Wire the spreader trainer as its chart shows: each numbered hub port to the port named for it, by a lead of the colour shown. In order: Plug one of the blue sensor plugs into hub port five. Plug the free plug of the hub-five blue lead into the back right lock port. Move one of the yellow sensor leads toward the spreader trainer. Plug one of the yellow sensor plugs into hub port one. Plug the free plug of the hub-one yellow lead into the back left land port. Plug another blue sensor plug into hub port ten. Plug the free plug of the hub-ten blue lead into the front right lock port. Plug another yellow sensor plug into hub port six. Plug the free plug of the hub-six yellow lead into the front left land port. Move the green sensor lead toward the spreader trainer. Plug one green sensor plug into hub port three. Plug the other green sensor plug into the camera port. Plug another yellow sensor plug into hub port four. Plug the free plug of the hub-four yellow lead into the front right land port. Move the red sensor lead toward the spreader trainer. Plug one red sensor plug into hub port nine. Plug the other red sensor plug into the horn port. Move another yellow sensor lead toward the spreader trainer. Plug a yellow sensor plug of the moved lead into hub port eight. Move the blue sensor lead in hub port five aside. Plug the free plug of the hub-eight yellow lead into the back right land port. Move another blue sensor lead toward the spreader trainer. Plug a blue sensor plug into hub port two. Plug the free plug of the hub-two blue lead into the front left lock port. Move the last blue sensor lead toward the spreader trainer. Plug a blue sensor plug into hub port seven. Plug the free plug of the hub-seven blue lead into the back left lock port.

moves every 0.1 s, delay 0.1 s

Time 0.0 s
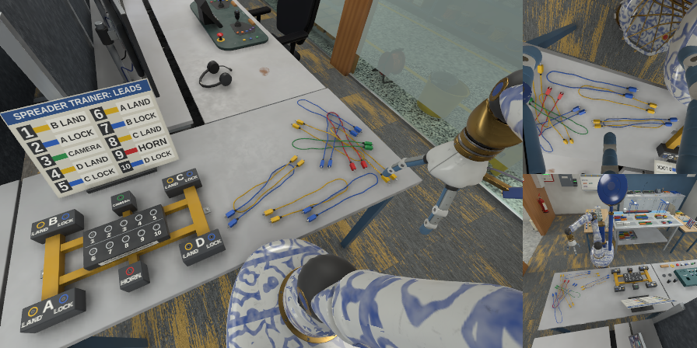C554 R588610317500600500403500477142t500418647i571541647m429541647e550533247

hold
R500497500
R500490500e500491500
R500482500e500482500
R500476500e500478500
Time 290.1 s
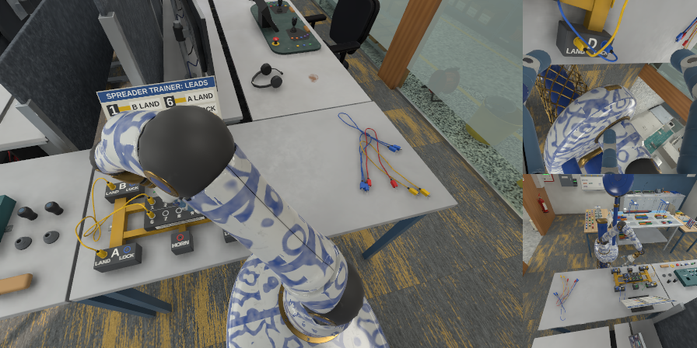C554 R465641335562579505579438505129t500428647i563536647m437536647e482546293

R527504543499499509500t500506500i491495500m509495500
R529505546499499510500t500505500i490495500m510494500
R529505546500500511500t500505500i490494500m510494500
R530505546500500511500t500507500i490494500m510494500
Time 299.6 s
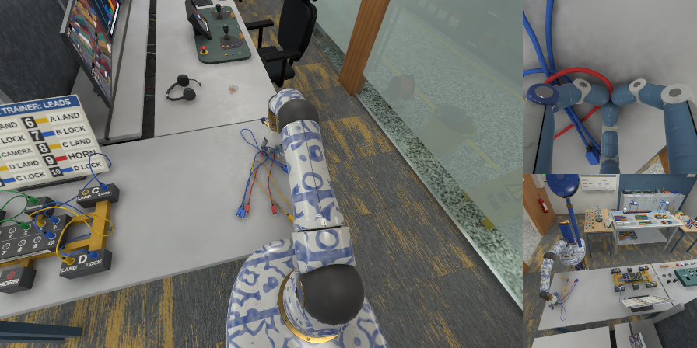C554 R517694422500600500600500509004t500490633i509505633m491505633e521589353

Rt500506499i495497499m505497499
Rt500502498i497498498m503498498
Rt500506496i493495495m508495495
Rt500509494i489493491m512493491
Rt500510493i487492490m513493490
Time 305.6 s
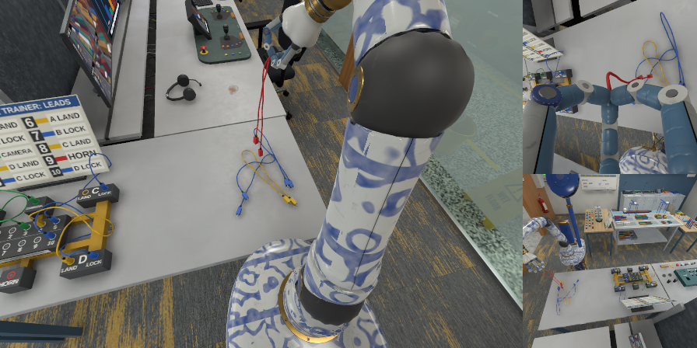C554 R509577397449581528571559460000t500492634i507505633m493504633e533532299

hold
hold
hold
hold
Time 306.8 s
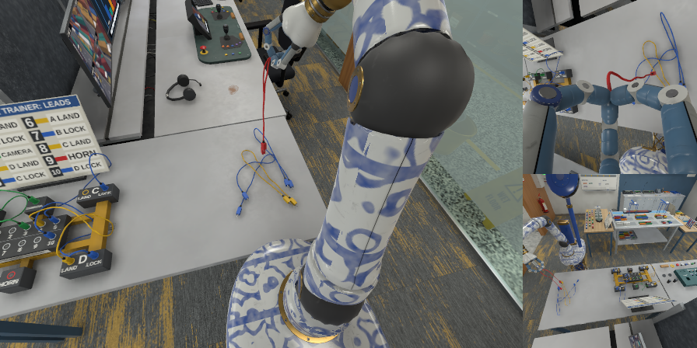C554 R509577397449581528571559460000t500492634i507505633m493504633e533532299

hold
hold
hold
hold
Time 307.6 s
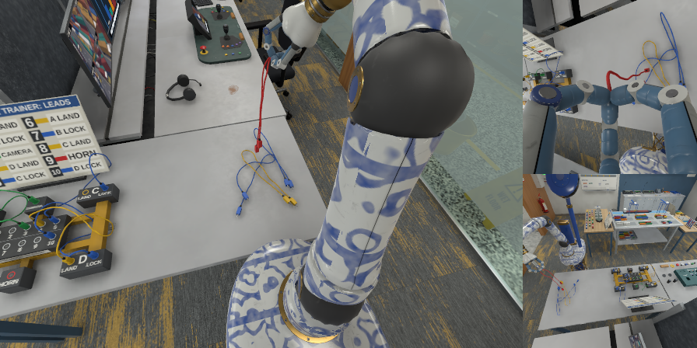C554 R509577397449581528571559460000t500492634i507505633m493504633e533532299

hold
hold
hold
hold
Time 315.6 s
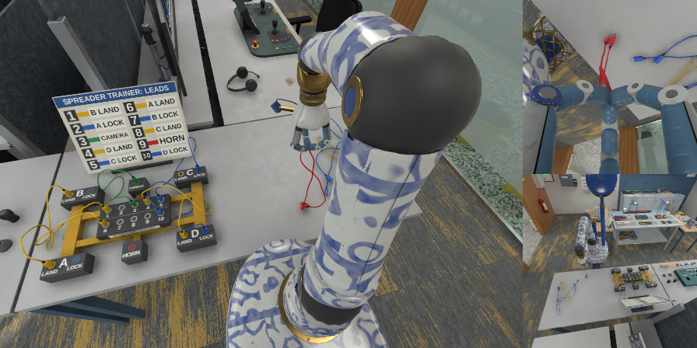C554 R534622362508599488577501564000t500492634i507505633m493504633e531530294

R492510499499482503500
R492509498499482503500
R491508498499481502500
R490508498499482502500
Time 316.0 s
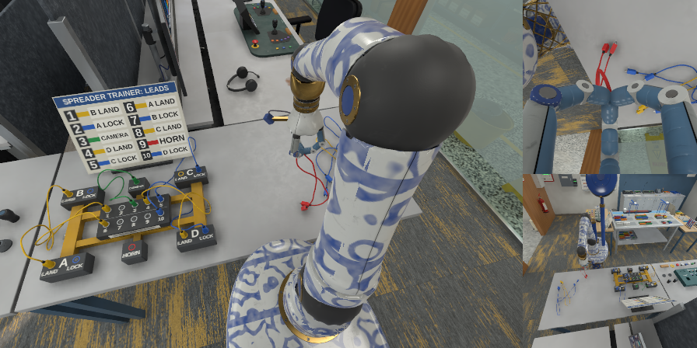C554 R530626361508599489556505583000t500492634i506505633m493504633e530530295

R489508498499482503500
R489508497499481503500
R489508497499481502500
R489508498499482502500i487491489
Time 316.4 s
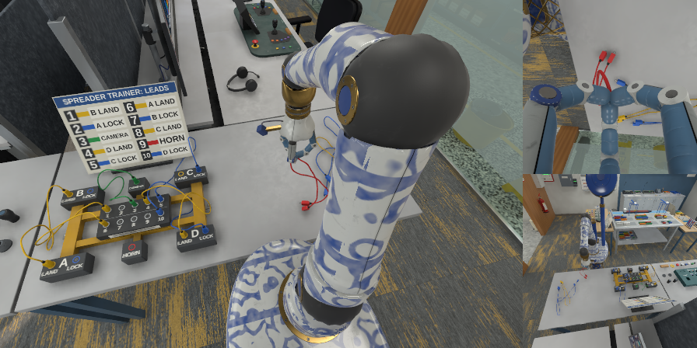C554 R525630360508599489530508595000t500492634i506505633m493504633e530531295

R489508498499482502500
R489508498499482503500
R489508498499481503500
R489507498499482502500
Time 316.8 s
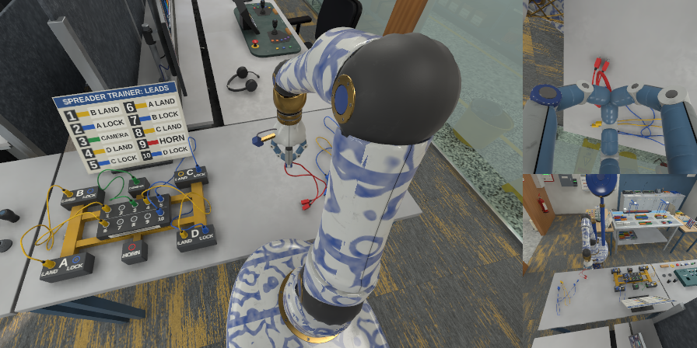C554 R521634360507599490503510599000t500492634i506505633m493504633e529531297

R493504498499489501500
hold
R500500500
hold
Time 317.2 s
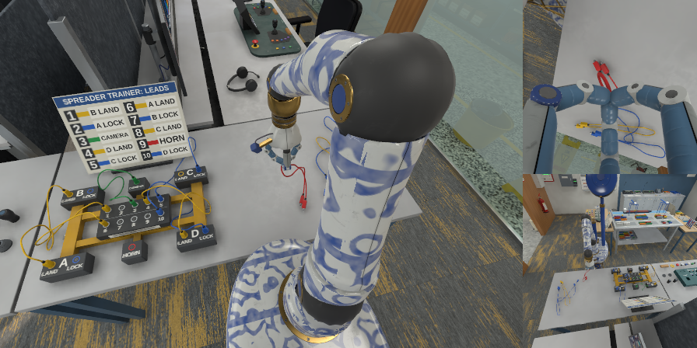C554 R518635359507599490489511599000t500492634i506505633m493504633e529531298

hold
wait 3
R499500500
hold
hold
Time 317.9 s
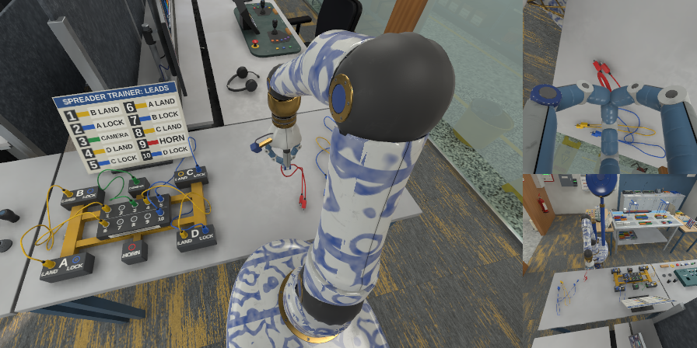C554 R518635359507599490490511599000t500492634i506505633m493504633e529531298

hold
R496503499500492501500
R491507498499484502500
R488508497499481502500
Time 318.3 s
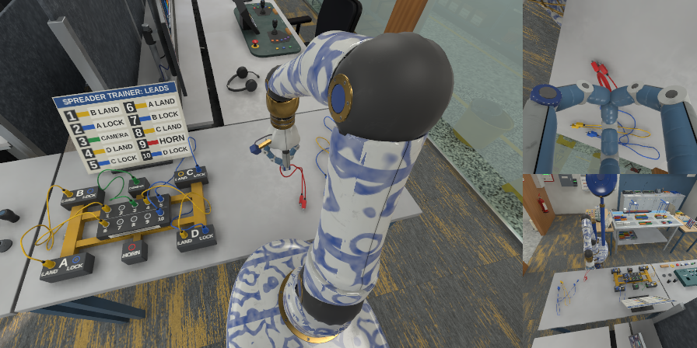C554 R517636359507599490482511598000t500492634i506505633m493504633e528531298

R488508498499481502500
R489507498499481502500
R489507498499482502500
R489508497500482502500
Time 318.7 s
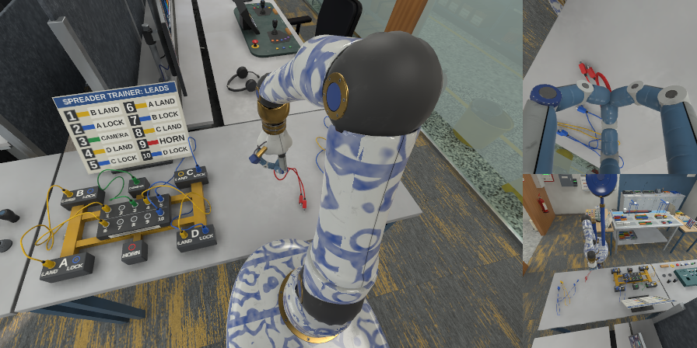C554 R512640358507599490455512588000t500492634i506505633m493503633e528532300

R489508497500481503500
R489507497499481503500
R488507498499481502500
R488507498500482502500
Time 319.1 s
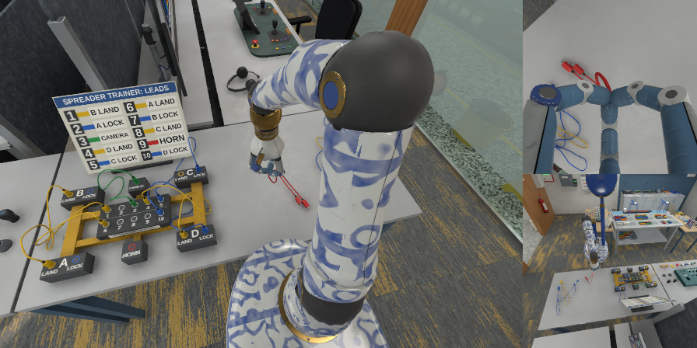C554 R507643357507599491432511572000t500492634i506505633m493503633e527533301

R488507498500482502500
R489507497501481502500
R488507497501481502500
R488506497501482503500
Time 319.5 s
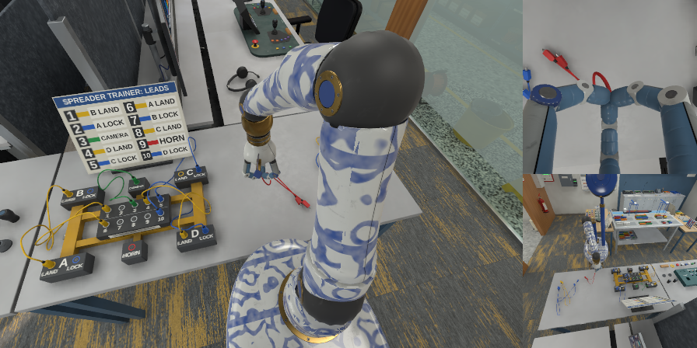C554 R502646356506600493414509550000t500492634i506505633m493503633e526533303

R488506498501482502500
R488506498501481502500
R488506497500481502500
R488506497501481502500
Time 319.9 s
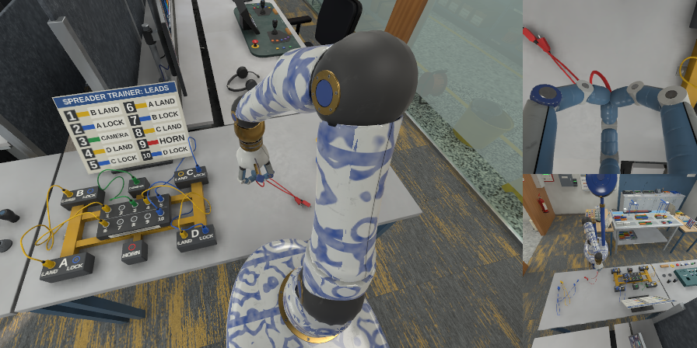C554 R496649355505600496403506524000t500492634i506505633m493503633e526534305

R489506498501482502500e502502506
R488505497501482502500
R488505498500481502500
R487505497500481501500
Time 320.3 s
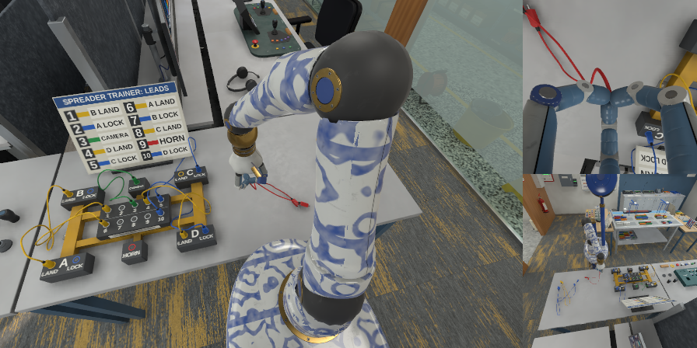C554 R491652354503600498400503496000t500492634i506505633m493503633e526535307

R487505498501482501500
R487505497500481501500
R488505497500481501500
R488505498500481501500
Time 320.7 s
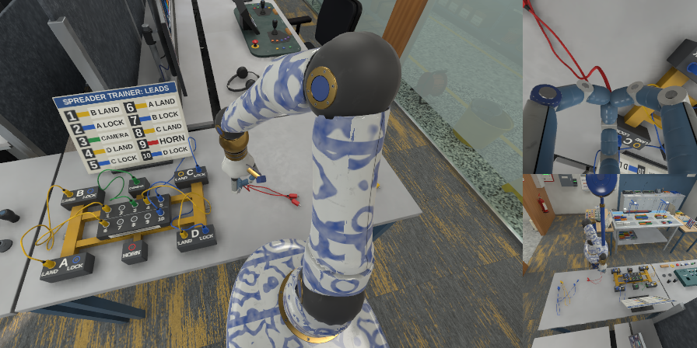C554 R486654353503600498405502468000t500492634i505506633m493503633e525536310

R488505497500482501500
R488505497500482501500
R488506497500481501500
R488507498500481501500
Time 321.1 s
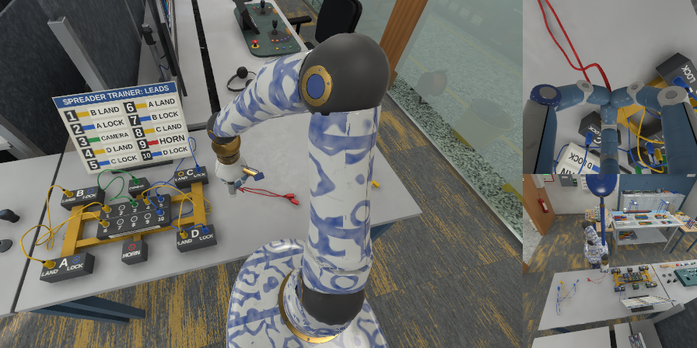C554 R480657352502600499418501443000t500492634i505506633m493503633e524538313

R488506498500481501500
R489507497500482501500
R490508498501482501500
R491508498501481501500
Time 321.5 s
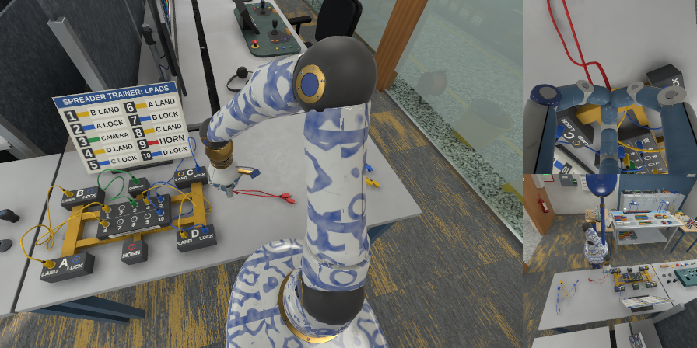C554 R475660351501600499437500423000t500492634i505506633m493503633e523541317

R491508497500482501500
R492509497500483501500
R492509498500483500500
R493508498500485500500
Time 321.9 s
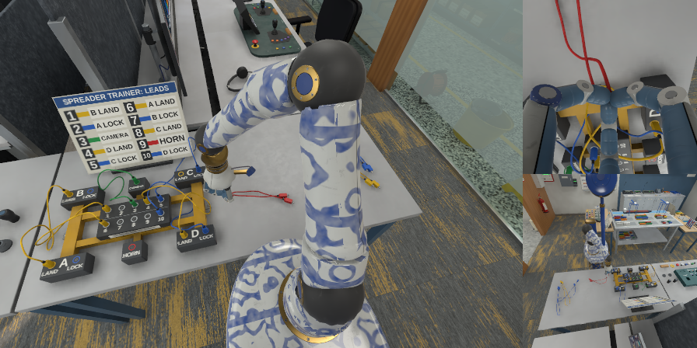C554 R471664350500600500460500408000t500492634i505506633m493503633e522544321

R494507498501487501500
R496506499501489501500
R497505499500491500500
R497504499500492500500
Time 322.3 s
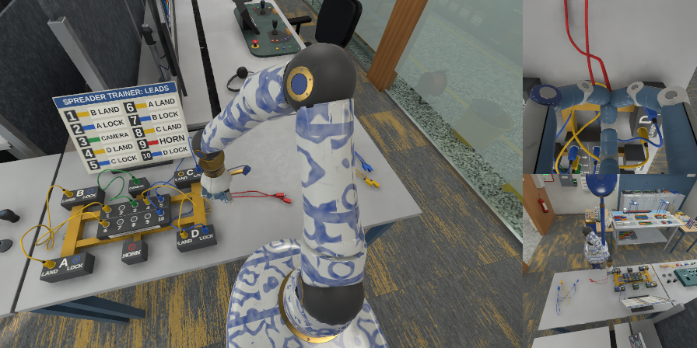C554 R469667349500600500478500403000t500492634i505506633m493503633e520546324

R498504499500494500500
R499503499500496500500
hold
hold
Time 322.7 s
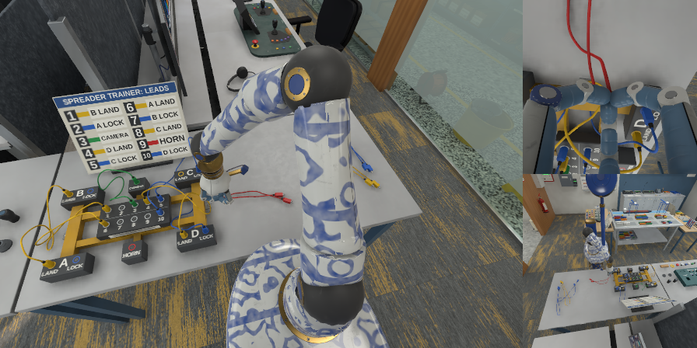C554 R468668349500600500486500401000t500492634i505506633m493503633e520548326

hold
Rt500509495i491492493m512495493
Rt500492508i506501508m497503508
R500500500500499500500t500464516i535517518m468520518
Rt500439514i556530515m450530515
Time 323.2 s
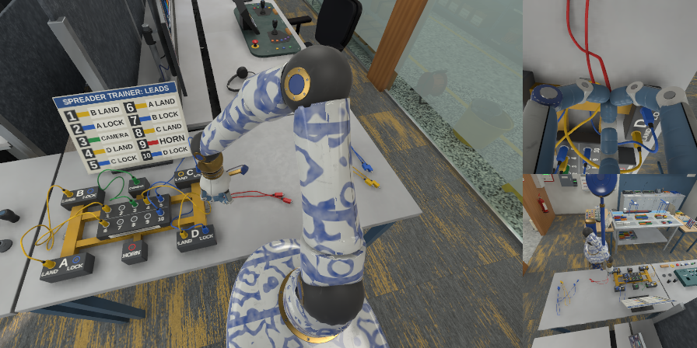C554 R468668349500600500486500401005t500488639i507506637m491504638e520548326

Rt500443505i550528507m446531505
Rt500462497i532519497m464521497
Rt500482496i519511495m480512495
Rt500492497
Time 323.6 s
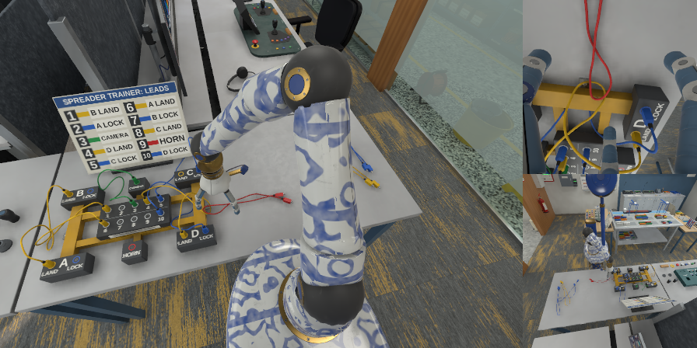C554 R468668349500600500486500401134t500423649i563536649m434538649e520548326

Rt500496498i506503498
R500492500t500509499i496497499m504498499
R500479500t500516500i490494500m509495500
R501465500500501500500t500513500m509495500
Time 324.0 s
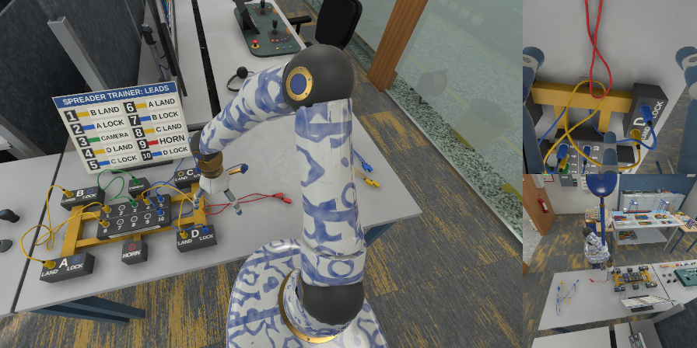C554 R468666349500600500486500401138t500424647i567539647m433539647e520547325

R501455500499502500500t500508499i491495499m509495499
R504457502499506498500t500504499i491495499m509495499
R508468504498511495500t500504500i491495500m509495500
R511481505497515493500t500505500i490494500m510494500
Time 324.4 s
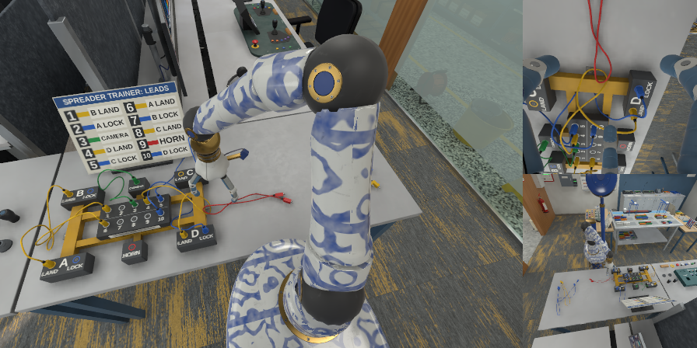C554 R469649350502600500480500402111t500436646i555532647m445532647e525540316

R513491506497517492500t500506500i490494500m510494500
R513497506498517492500t500507500i490494500m510494500
R513501506499517492500t500508500i490494500m510494500
R513503506500517492500t500508500i490494500m510494500
